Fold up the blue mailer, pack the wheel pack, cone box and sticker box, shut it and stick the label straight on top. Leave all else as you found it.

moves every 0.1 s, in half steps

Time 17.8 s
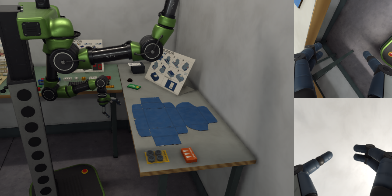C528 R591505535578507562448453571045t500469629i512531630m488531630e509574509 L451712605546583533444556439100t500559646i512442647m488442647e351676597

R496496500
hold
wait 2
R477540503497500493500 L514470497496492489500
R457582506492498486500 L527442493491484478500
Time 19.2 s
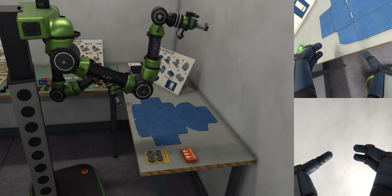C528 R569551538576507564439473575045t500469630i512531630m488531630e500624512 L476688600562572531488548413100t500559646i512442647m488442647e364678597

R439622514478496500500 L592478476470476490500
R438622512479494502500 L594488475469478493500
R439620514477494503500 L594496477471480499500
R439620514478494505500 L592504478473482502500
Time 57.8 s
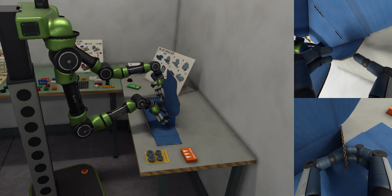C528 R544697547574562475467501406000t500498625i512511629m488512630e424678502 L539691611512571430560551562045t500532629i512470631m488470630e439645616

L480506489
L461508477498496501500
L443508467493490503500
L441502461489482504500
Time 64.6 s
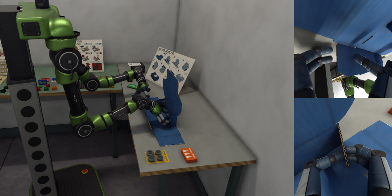C528 R545698548574562475467502406000t500497626i512510630m488512630e424678502 L498700604483580443570469436044t500531630i512470631m488470630e413666615

L502508484
hold
L499500498
hold
hold
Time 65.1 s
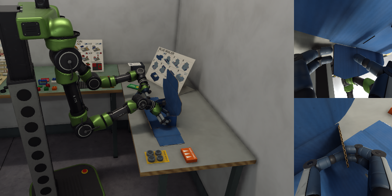C528 R545698547574562475467502406000t500497626i512510630m488512630e424678502 L498700603480579442570470435044t500531630i512470631m488470630e417664616

L525492497500498496500
L548484491499498492500
L566474488498502484500
L569472485495510476500
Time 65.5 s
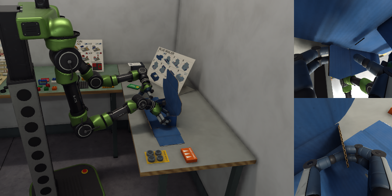C528 R545698547574562475467502406000t500497626i512510630m488512630e424678502 L504698602483579441569467435045t500531630i512469631m488470630e421661616

L564470476494516468500
L557472464493520462500i500501499
L548476453494522457500
L540478445493524455500
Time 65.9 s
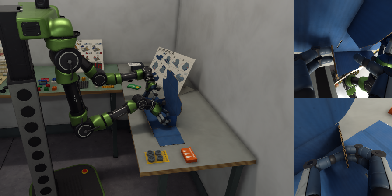C528 R545698547574562475467502406000t500497626i512510630m488512630e424678502 L514694598491579440556454431045t500531630i512468631m488470630e427656616

L523484439491526456500
L509492436491526456500
L493498434491524456500
L484502433492524458500
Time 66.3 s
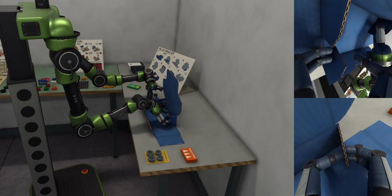C528 R545698547574562475467502406000t500497626i512510630m488512630e424678502 L518691587504577437527438426045t500531630i512469630m488469631e427657613

L471508434491522461500
L465510439492520464500m500501500
L472510457494514474500
L485504478m500501500
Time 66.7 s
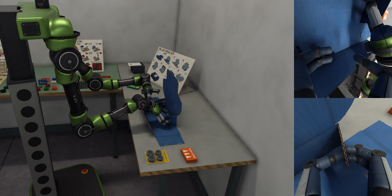C528 R545698547574562475467502406000t500497626i512510630m488512630e424678502 L513692576513573433504432427045t500531630i512469630m488469631e421662608

hold
hold
hold
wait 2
L498500501
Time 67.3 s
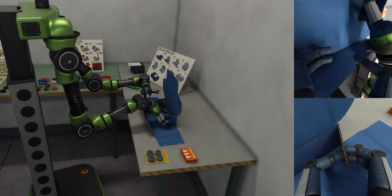C528 R545698547574562475467502406000t500497626i512510630m488512630e424678502 L513693575513572432502431428045t500531630i512469630m488470630e421663608

hold
hold
hold
hold
L503428501
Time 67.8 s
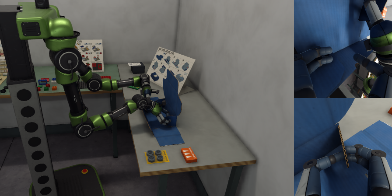C528 R545698547574562475467502406000t500497626i512510630m488512630e424678502 L513693575513572432502431428045t500531630i512469630m488470630e421663608

L507364506502500499500
L505336517509502490500
L497368531517502483500
L490430562524500480500
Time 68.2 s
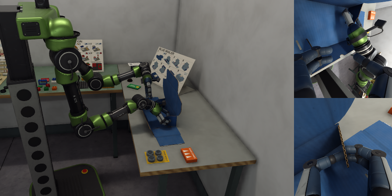C528 R545698547574562475467502406000t500497626i512510630m488512630e424678502 L514670578516574435499434424045t500531630i512470630m488470631e423661609

L485484590527494482500
L484526610526488490500
L485548612525486497500
L486558609521484504500
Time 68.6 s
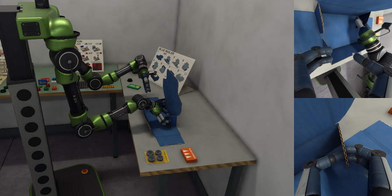C528 R545698547574562475467502406000t500497626i512510630m488512630e424678502 L512670592525581447498446416045t500531630i512470630m488470631e420662613

L488564604521484509500
L489570601520486511500
L491574601519486516500
L494578597518488519500
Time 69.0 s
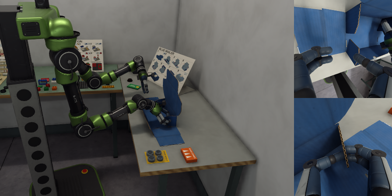C528 R545698547574562475467502406000t500497626i512510630m488512630e424678502 L509683613524589461509457410045t500531630i512470630m488470631e417663618

L495580595518490523500
L500584591518494527500
L501584582516498530500
L501560556513500523500
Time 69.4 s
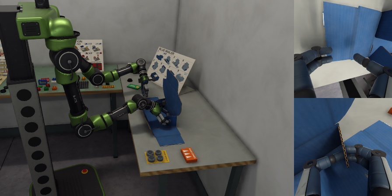C528 R545698547574562475467502406000t500497626i512510630m488512630e424678502 L508697629512595470519468407045t500531630i512470630m488470631e422658624

L500530528
hold
hold
hold
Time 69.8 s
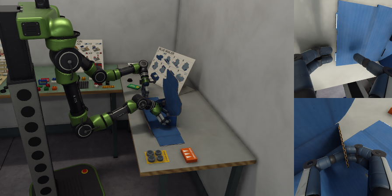C528 R545698547574562475467502406000t500497626i512510630m488512630e424678502 L508701633506596473520472406045t500531630i512470630m488470631e424656625

hold
hold
hold
R490528497
hold
R490530497
hold
hold
R490528497
hold
hold
R490530497
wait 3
L500504500
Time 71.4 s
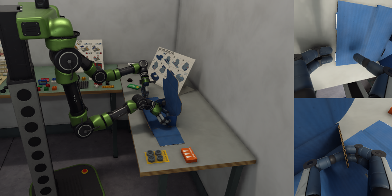C528 R545698547574562475467502406000t500497626i512510630m488512630e424678502 L508701633507596473520473406045t500531630i512470630m488470631e424656625

L500510500
L499512498
L499512498
L499512498
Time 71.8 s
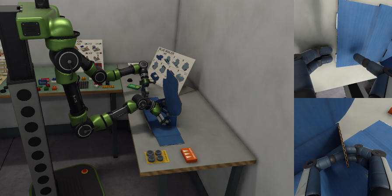C528 R545698548574562475467502406000t500497626i512510630m488512630e424678502 L508703633507596473520473406044t500531630i512470630m488470630e424656625

L500500500
Li500499501m500499501
Lm500498501
Lm500498501
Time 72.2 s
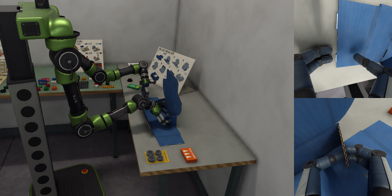C528 R545698548574562475467502406000t500497625i512510629m488512630e424678502 L508703633507596473520473406044t500531630i512470630m488470630e424656625

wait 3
L500500496
L501502491
L503502486
L503502486
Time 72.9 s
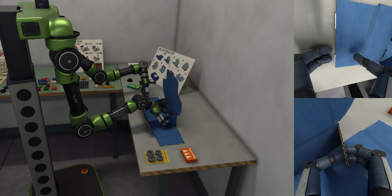C528 R545698548574562475467502406000t500497625i512510630m488512630e424678502 L509703632507596473520473406045t500531630i512469631m488469631e424656625

L502502484
L503502486
L502502484
L502502484
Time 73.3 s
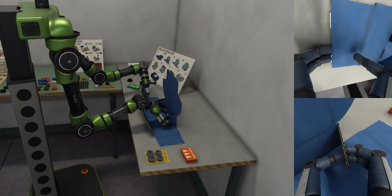C528 R545698548574562475467502406000t500497625i512510630m488512630e424678502 L509702630506596474520473406046t500531630i512469631m488467630e424656624

L504502483m500502501
L500500500500500500500i500501500m500504501
Li500503500m500506501
Lm500508500
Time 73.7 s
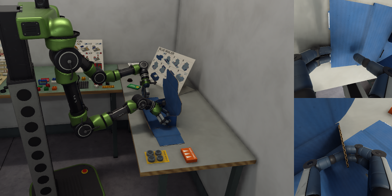C528 R545698548574562475467502406000t500497625i512510630m488512630e424678502 L509702630506596474521473406047t500531630i512468631m488466631e424656623

hold
Lm500507499
R490528497
L501502493498500501500m500507499
L502502488496500501500
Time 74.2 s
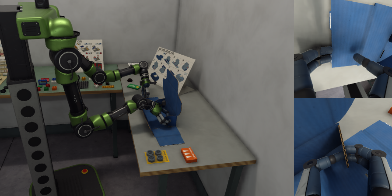C528 R545698548574562475467502406000t500497625i512510630m488512630e424678502 L509702630506596474521473406046t500531630i512470631m488467631e424656624

L502500488i500500499m500508499
Lm500509498
L503496490
L503492490m500511497
L503488490
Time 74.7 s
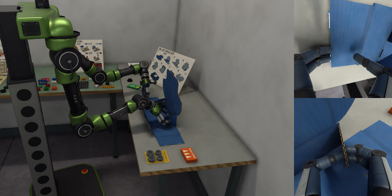C528 R545698548574562475467501406000t500497625i512510630m488512630e424678502 L509702630506596473521472406047t500531630i512468631m488466632e425656624

L503484490m500512497
L502480488m500513496
L502474484i500502500m500514496
L503470481i500501500
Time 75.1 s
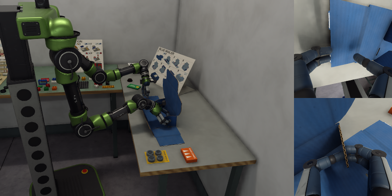C528 R545698548574562475467501406000t500497625i512510630m488512630e424678502 L509698629506596473521472406047t500531630i512470630m488465632e425656624

L504468479m500515495
L506470476m500516495
L507472474i500499500m500517495
L507474469m500516495
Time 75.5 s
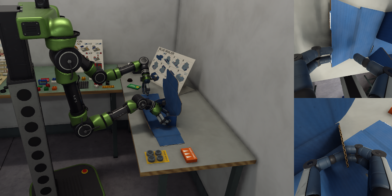C528 R545698548574562475467501406000t500497625i512510630m488512630e424678502 L509693628506596473521473406046t500531630i512470630m488467630e425656623

L506478467m500516496
L507480465m500515497
R490530497 L505488474m500512500
L497502510m500508501
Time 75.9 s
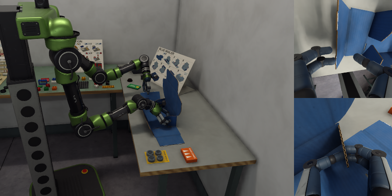C528 R545698548574562475467502406000t500497625i512510630m488512630e424678502 L510688623506596473521473406040t500531630i512469630m488479624e426656621

L489520543m500502505
L489544552m500497506
L490560541m500495505
L496568521m500491502
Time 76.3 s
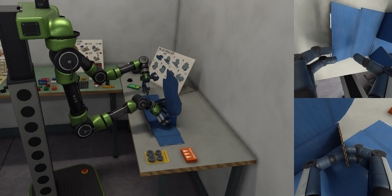C528 R545698548574562475467502406000t500497625i512510629m488512630e424678502 L509694630506596472521472406040t500531630i512469630m488479630e425655624

L498564512m500491501
L500544504m500493500
Lm500495500
hold
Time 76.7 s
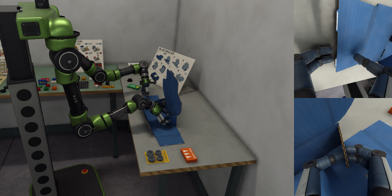C528 R545698548574562475467502406000t500497625i512510629m488512630e424678502 L509702632506596472521472406044t500531630i512469630m488471630e425655625

hold
L500500496
L503500481502498499500
L506498467
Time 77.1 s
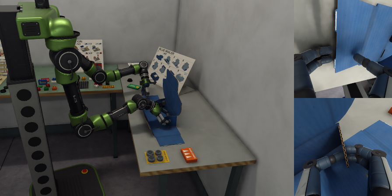C528 R545698548574562475467502406000t500497625i512510629m488512630e424678502 L509702631506596473521472406045t500531630i512469630m488469630e424656624

L509486453
L510472449
L510452455
L507438465
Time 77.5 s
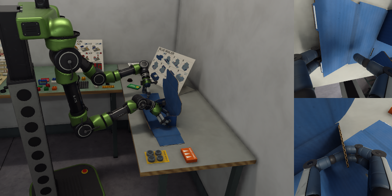C528 R545698548574562475467502406000t500497625i512510629m488512630e424678502 L511697623506596474522473406045t500531630i512469630m488469630e424657621

L507430469
L506430467i500501500
L510436459m500501500
L511440452
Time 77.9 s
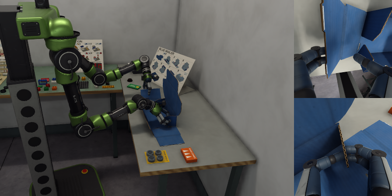C528 R545698548574562475467502406000t500497625i512510629m488512630e424678502 L512686617507596473522473406045t500531630i512469631m488469631e426657619

L511442446i500501500
L511444446
L512454439
L514464434
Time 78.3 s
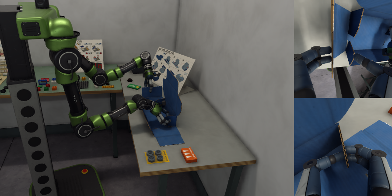C528 R545698548574562475467502406000t500497625i512510629m488512630e424678502 L514677607506596474521473406045t500531630i512469631m488469631e428656616

L515474429
L516478427i500502500m500502500
L515482425
L514484428
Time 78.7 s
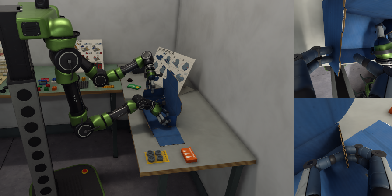C528 R545698548574562475467502406000t500497625i512510629m488512630e424678502 L517673595506596474521473406045t500531630i512470631m488470631e430655610

L510488449
hold
L501498493
hold
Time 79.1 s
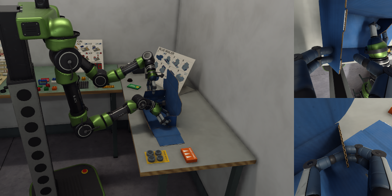C528 R545698548574562475467502406000t500497625i512510629m488512630e424678502 L518672590506596474521473406044t500531630i512470631m488470631e431655608

hold
L493512537
L486526577i500500499
L477536608i500499500m500499500
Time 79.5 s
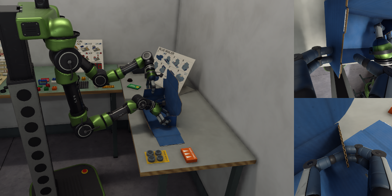C528 R545698547574562475467502406000t500497625i512510629m488512630e424678502 L517673595506596473522473406044t500531630i512471631m488470631e431655610

L474538616i500499500
L474536616
L475536614
L475536614
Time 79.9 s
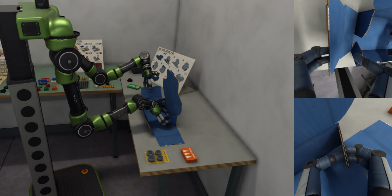C528 R545698548574562475467502406000t500497625i512510629m488512630e424678502 L512680617507596473521472406045t500531630i512470630m488470631e427656618

L474532607501498497500t500504503i500496503m500496503
L461514570503486481500t500508510i500493510m500493510
L447490524504472462500m500494509
L431472489498458451500t500506507i500496506m500496506
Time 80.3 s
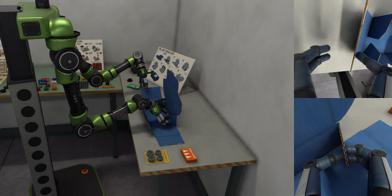C528 R545698548574562475467501406000t500497625i512510629m488512630e424678502 L505682628522595476527470408059t500539639i512463640m488462640e419661622

L423460479488448449500t500503503i500497503m500497503
L425462485474440457500i500497502
L434468496464436465500
L454480514454438476500
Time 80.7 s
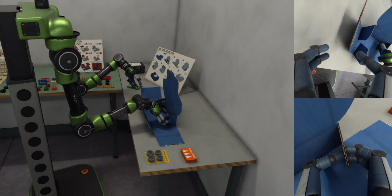C528 R545698548574562475467502406000t500497625i512510629m488512630e424678502 L493676626552582477546450427065t500541641i512459642m488460642e393674611

L475494529446440483500
L499512546437446493500
L518530555432454502500
L531552555427466512500
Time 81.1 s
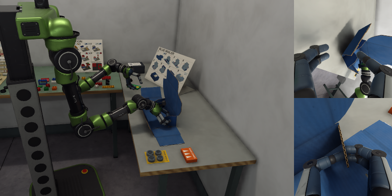C528 R545698548574562475467502406000t500497625i512510629m488512630e424678502 L493678634564569466561428467065t500541641i512459642m488460642e382677607

L534570547427480521500
L516578513431500526500
L490576476440518528500
L477556460459522521500
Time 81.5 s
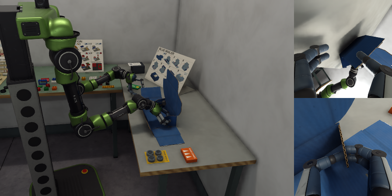C528 R545698548574562475467501406000t500497625i512510629m488512630e424678502 L495690634554559440572431496065t500541641i512459642m488460642e387675612

L482530471479516513500
hold
L499502496
hold
L499500498500500500500
hold
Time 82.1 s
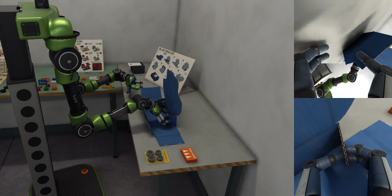C528 R545698548574562475467502406000t500497625i512510629m488512630e424678502 L493693632549557434574433496065t500541641i512459642m488460642e388675613

L500488500506502498500t500501501i500500501m500499501
L498450505522506495500
L496428506535508497500
L499460496535500505500
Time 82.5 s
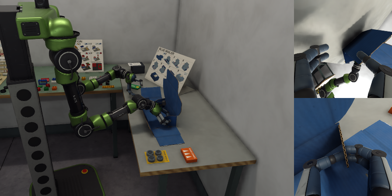C528 R545698548574562475467501406000t500497625i512510629m488512630e424678502 L493687633548563439572432488066t500542641i512459643m488459643e389675613

L501510487525494514500
L503532486512492513500
hold
hold
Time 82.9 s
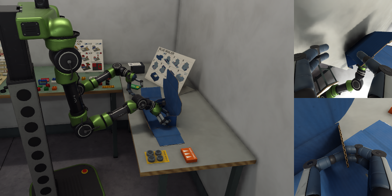C528 R545698548574562475467502406000t500497625i512510629m488512630e424678502 L493688631545572447577438483066t500542641i512459643m488459643e388676611

hold
hold
L504502483
L506502467
